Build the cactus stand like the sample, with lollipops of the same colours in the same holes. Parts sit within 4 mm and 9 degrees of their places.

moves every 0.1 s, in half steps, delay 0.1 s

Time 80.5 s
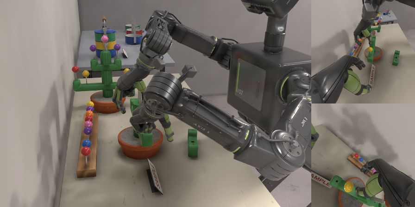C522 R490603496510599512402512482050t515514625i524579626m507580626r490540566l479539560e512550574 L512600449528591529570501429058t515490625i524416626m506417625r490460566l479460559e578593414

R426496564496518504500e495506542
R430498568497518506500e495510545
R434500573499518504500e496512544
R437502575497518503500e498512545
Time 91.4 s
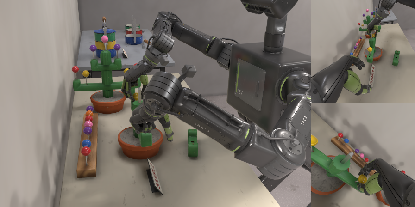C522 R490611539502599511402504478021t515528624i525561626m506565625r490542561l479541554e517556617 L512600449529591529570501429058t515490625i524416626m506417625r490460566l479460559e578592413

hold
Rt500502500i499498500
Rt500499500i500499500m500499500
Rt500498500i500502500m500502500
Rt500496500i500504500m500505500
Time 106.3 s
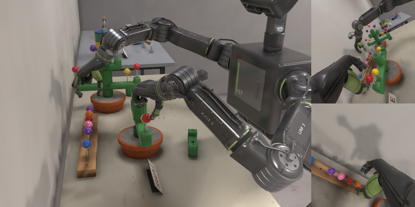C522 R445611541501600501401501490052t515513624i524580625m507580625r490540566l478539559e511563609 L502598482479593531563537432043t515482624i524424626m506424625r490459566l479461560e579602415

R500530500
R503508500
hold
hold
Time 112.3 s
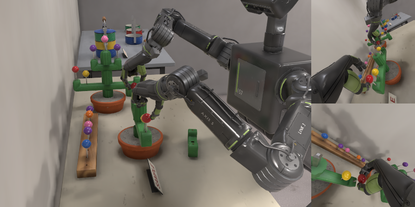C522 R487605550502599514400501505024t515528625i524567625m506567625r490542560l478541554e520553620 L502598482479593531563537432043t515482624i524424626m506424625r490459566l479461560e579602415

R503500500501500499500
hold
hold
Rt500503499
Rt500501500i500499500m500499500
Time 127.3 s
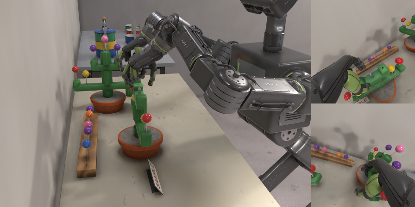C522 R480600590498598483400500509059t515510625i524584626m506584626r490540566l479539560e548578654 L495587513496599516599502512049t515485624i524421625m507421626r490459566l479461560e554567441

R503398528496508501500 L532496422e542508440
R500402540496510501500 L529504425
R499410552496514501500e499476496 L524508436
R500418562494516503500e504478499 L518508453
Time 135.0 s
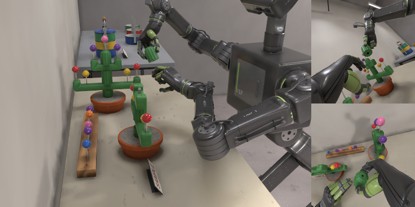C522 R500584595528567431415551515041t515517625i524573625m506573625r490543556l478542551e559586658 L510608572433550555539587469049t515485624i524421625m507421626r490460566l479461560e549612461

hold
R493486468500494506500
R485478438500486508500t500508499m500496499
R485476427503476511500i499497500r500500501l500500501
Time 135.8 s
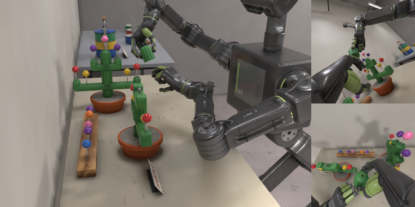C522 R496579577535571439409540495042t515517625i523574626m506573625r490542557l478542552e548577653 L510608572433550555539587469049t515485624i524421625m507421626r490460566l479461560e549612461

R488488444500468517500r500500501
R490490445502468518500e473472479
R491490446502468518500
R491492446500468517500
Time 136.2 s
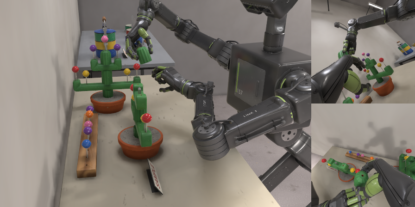C522 R493577565539577449408528472042t515517625i523574626m506573625r490542558l479541553e541571648 L510608572433550555539587469049t515485624i524421625m507421626r490460566l479461560e549612461

R490496445500468517500
R491494446500468517500
R491496446502468516500
R491498443502468518500
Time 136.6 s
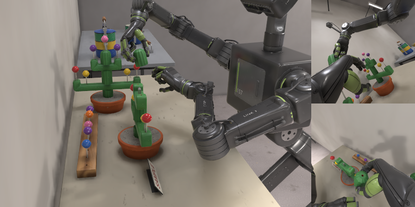C522 R491577554541582460415517450042t515517625i523574626m506573625r490542558l479541553e533566642 L510608572433550555539587469049t515485624i524421625m507421626r490460566l479461560e549612461

R493498442500468517500
R491498441500468517500e469482458
R490502439502468518500
R490504434500468517500
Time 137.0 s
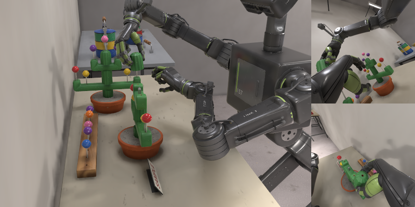C522 R488577542539587471429508430042t515517625i523574626m506573625r490542558l479541553e525562632 L510608572433550555539587469049t515485624i524421625m507421626r490460566l479461560e549612461

R490508428502470516500
R488510432502478513500
R490510442500486508500
R496504468499494504500
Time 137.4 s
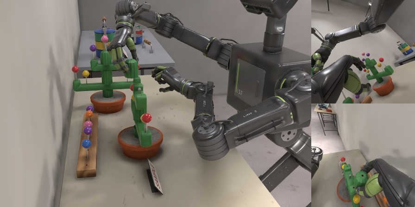C522 R485580527534592480445502416042t515517625i523574626m506573625r490542558l479541553e517560620 L510608572433550555539587469049t515485624i524421625m507421626r490460566l479461560e549612461

R501500487
hold
R503498500500500500500
R503498500
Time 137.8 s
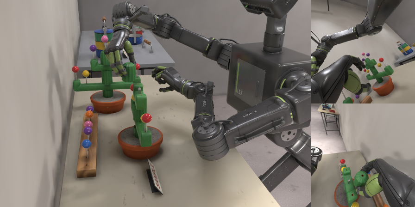C522 R484581523533592480448500415042t515517625i523574626m506573625r490542558l479541553e515560616 L510608572433550555539587469049t515485624i524421625m507421626r490460566l479461560e549612462

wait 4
R503496500
hold
hold
hold
R537504483501498499500e503494503
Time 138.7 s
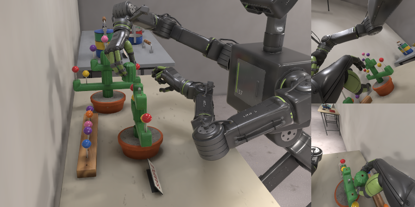C522 R484581523533592480448501415042t515517625i523574626m506573625r490542558l479541553e516560616 L510608572433550555539587469049t515485624i524421625m507421626r490460566l479461560e549612461

R563512470503498494500e503490500
R551514474
R524512487
R508512494
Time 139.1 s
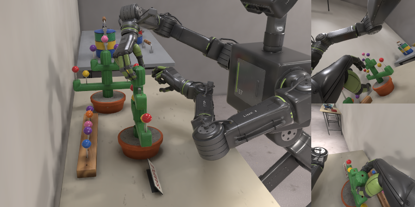C522 R493583519535592482449503414042t515517625i523574626m506573625r490542558l479541553e516559616 L510608572433550555539587469049t515485624i524421625m507421626r490460566l479461560e549612461

R501510496
R501510496
R503508497
R504508499
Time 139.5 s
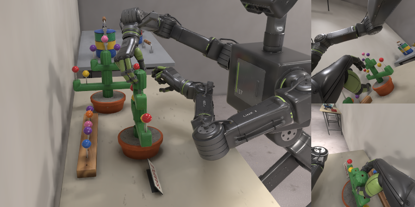C522 R493585518536592482448503414042t515517625i523574626m506573625r490542558l479541553e516560616 L510608572433550555539587469049t515485624i524421625m507421626r490460566l479461560e549612461

R503508500
R503512500
R503514500
hold
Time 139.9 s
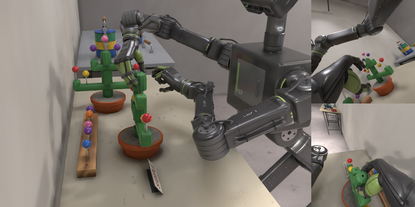C522 R493588518535592482449503414042t515517624i523574626m506574625r490542558l479541553e515561617 L510608572433550555539587469049t515485624i524421625m507421626r490460566l479461560e549612461

R503500500
hold
hold
R500510500
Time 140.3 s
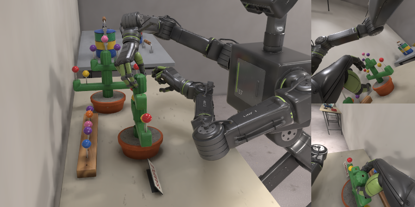C522 R493589518536592481449503414042t515517624i523574626m506574625r490542558l479541553e515561617 L510608572433550555539587469049t515485624i524421625m507421626r490460566l479461560e549612461

R499520501
R499516501
R499508501
R500504500500500500500
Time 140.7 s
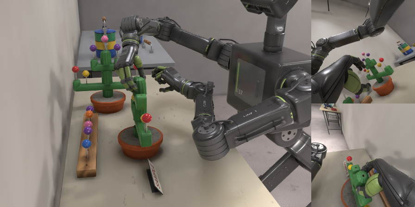C522 R493592518536592482449503414042t516517624i523574626m506574625r490542558l479541553e515563618 L510608572433550555539587469049t515485624i524421625m507421626r490460566l479461560e549612461

hold
Rt499505499r500500501l500500501
R501498501
Rt499504500m500497500
Rt500501500i500499500m500499500r500500499l500500499
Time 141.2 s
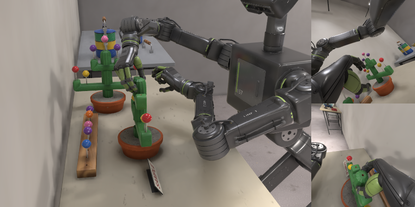C522 R493593518536592482449503414041t516518624i524575626m506574625r490542559l478541553e515563618 L510608572433550555539587469049t515485624i524421625m507421626r490460566l479461560e549612462

R500494500t500499500i500501500m500501500
R499490501t500497500i500503500m500503500
R497482503t500495500i500505500m500505500
R493468504t500493500i500509500m500509500r500500502l501499502
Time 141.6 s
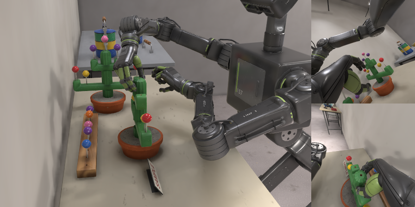C522 R492592519536592482449503414044t515516624i524576626m507575626r490542558l478541553e515563618 L510608572433550555539587469049t515485624i524421625m507421626r490460566l479461560e549612462

R487454507t500495500i500506500l501498503e503478491
R484448507r500498506l501499505
R484450507m500501500
R493470504r500499504
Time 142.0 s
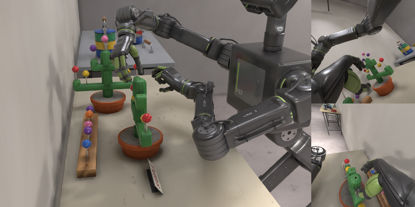C522 R488583520536592482449503414058t515510624i524584626m507584626r490541562l479539556e516559616 L510608572433550555539587469049t515485624i524421625m507421626r490460566l479461560e549612461

Rr500500502l500500502
Rr500500502l500500502
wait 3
R501498499
hold
hold
R503498497
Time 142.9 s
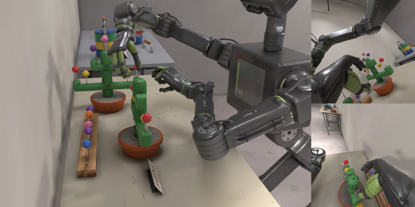C522 R487581521536592482449503414059t515510624i524584626m507583626r490540566l479539559e515558615 L510608572433550555539587469049t515485624i524421625m507421626r490460566l479461560e549612461

hold
hold
R477512497501502504500t500503500m500499500 L508482469
R449530495506504508500t500508499i500498499m500496499r500500499l500500499 L514464438500496497500
R433544491510506515500t500502500i500500499m500499500r499500500l501500500 L516452415501490490500e508458435
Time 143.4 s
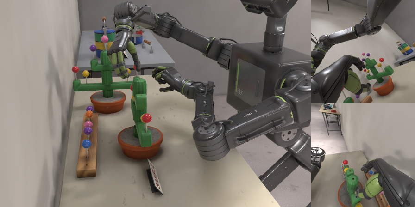C522 R487581521535592482449503414059t515510624i524584626m507583626r490540566l479539559e515559615 L510608571433550555539587469049t515485624i524421625m507421626r490460566l479461560e549611459

R432552489511508520500t500507500i500497500m500496500r500500499l500500499 L519450409501486484500e509450436
R432558492514508523500t500498500m500499500r500500501l500500501 L521450405500482480500e514448438
R433562493513508524500m500499500 L521452405500480477500e518448439
R435564492513510524500i500499500 L521454405503478475500e521444442
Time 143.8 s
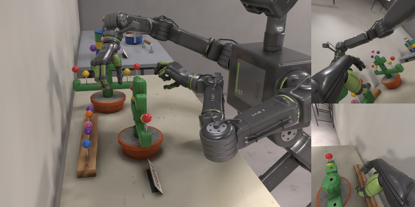C522 R470594519522597489444503417049t516516624i524581626m506580625r490540565l479539559e512561608 L514597550433557548551582474049t515485624i524421625m507421626r490460566l479461560e552602445

R438568492513510521500 L519458404501476473500
R442568491510508518500 L519460404500476472500
R445570493509506517500e487520470 L518462405501476470500e534444449
R455560495506504511500e490518473 L518466408503474472500e536446452
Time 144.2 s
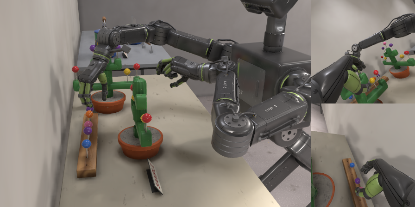C522 R455609518506600497438501421052t515513624i524580626m507580625r490540566l478539560e509564602 L518588529438569538570570486049t515485624i524421625m507421626r490460566l479461560e558590432

R466544497503504506500e496510484 L518468411501474473500e541452456
R483524497501502504500e493512484 L516470412500474472500
L516472412501474470500
L518476411501476470500
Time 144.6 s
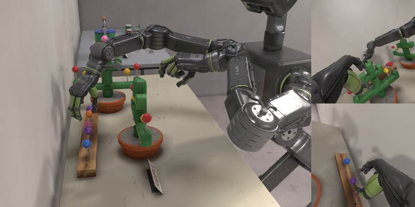C522 R447619518500600500437500423052t515513624i524580626m507580625r490540566l478539560e507567598 L521582508448580528584554502049t515485624i524421625m507421626r490460566l479461560e566579422

L518476411500476472500
L516478409500474472500
L515480408503474472500e552478470
L515484405503476472500
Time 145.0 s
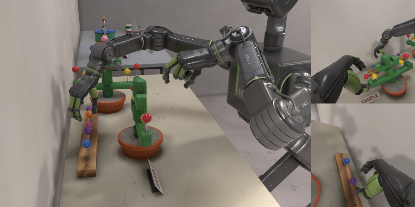C522 R447620517500600500437500423052t515513624i524580626m507580625r490540566l478539560e507568598 L525577488462590521592535520049t515485624i524421625m507421626r490460566l479461560e577574414

L516486401500476472500
L518488399500476472500e561478476
L518490397501476473500e566480475
L518494397501480479500e559496480
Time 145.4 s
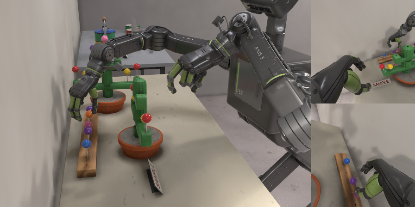C522 R447620517500600500437500423052t515513624i524580626m507580625r490540566l478539560e507568598 L528575469477596517592516535049t515485624i524421625m507421626r490460566l479461560e590570408

L518498399500482480500e561496481
L516500412498488487500e558498484
L514500435500494494500
L507500465
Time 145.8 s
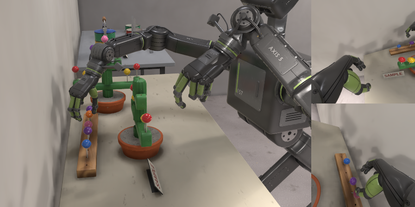C522 R447619517500600500437500423052t515513624i524580626m507580625r490540566l478539560e507568598 L533575444491598516587501549049t515485624i524421625m507421626r490460566l479461560e603569403

hold
hold
hold
hold
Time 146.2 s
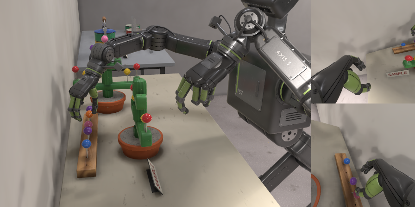C522 R447620517500600500437500423052t515513624i524580626m507580625r490540566l478539560e507568598 L534575440491598516587500550049t515485624i524421625m507421626r490460566l479461560e606571403

hold
L503498503
R501496504 L503498506
L501496504
hold
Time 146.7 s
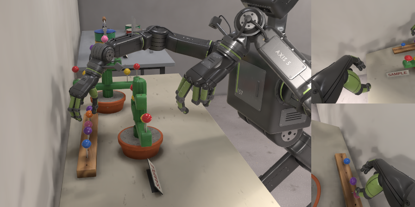C522 R447620517500600500437500423052t515513624i524580626m507580625r490540566l478539560e507568598 L534575440491598516587500550049t515485624i524421625m507421626r490460566l479461560e606571403

hold
hold
R501526496t500505501i500495500m500495500
R503554491
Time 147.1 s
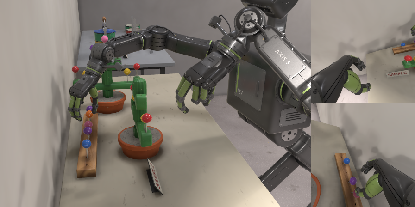C522 R447620517500600500437500423052t515513624i524580626m507580625r490540566l478539560e507568598 L534575440491598516587500550049t515485624i524421625m507421626r490460566l479461560e606570403

R503562494499500499500t500505500i500495500m500495500
R501550499t500505500i500494500m500495500
R501536501t500504500i500494500m500495500
R501522501t499504500i500494500m500495500
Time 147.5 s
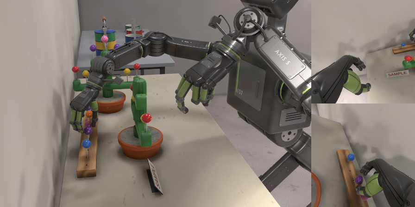C522 R447631516501600500437500423041t516519624i524574626m506574625r490540566l478539560e506574597 L533575440491598516587500550049t515485624i524421625m507421626r490460566l479461560e606570403

R501510501t499504500i500494500m500495500
Rt500505500i500494500m500495500
R501498501t500505500i500494500m500495500
Rt500505500i500494500m500495500
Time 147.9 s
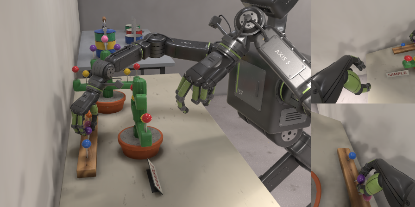C522 R447635516501600500437500423027t515524625i524566626m506567625r490540566l478539560e506575597 L534575440491598516587500550049t515485624i524421625m507421626r490460566l479461560e606570403

Rt500500499i500499500m500495500
Rm500495500
Rt501506499i499496499m500499499
Rt501512498i499494498m500498498r500500498l501500498
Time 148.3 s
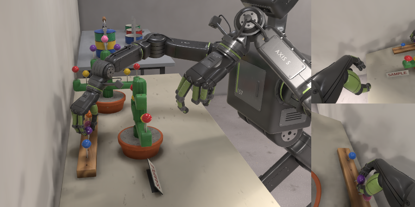C522 R447635516500600500437500423025t515523624i524564626m506562626r490540566l478539560e506575597 L534575440491598516587500550049t515485624i524421625m507421626r490460566l479461560e606570403

R501492501t500510499i500495499m500500499r500500497l501500497
R501468501t500508499m500498499
R501440501t501507499r500500497l500500497e504468499
R507426501t501506499i499495499r500500497
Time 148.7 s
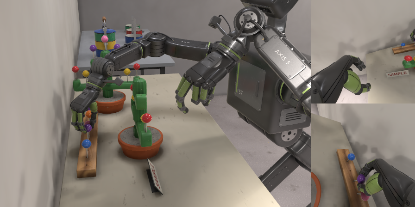C522 R447632516501600500437500423023t514526624i524564626m507564625r490540564l479539557e506574597 L534575440491598516587500550049t515485624i524421625m507421626r490460566l479461560e606570403

R514420500
R518408498500498500500r500501498l500501499
R524402498501494501500t501506499
R534400497501492501500m500498500e511454500
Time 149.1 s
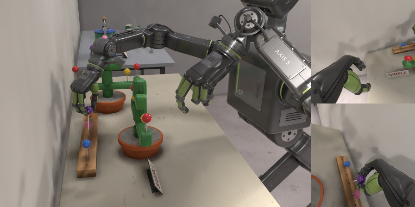C522 R450612516500600500437500422023t514526625i524563626m507564625r490540561l479540555e507566598 L534575440491598516587500550049t515485624i524421625m507421626r490460566l479461560e606570403

R541400495503492500500e516454501
R549404495503490500500e516454498
R558412493501488499500e517460503
R568418491503486500500e517462503
